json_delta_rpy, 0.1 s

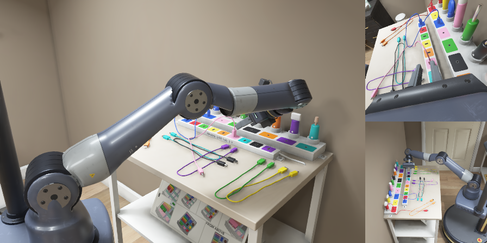R 641 203 83, -36 68 -63, 89 46 0, 23. Base. Camera 151 -653 481, 29 88 -37, 95 -31 0

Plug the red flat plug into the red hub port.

{"arm": {"position": {"x": -8.5, "y": -1.2, "z": 7.1}, "grip": 0.20}}
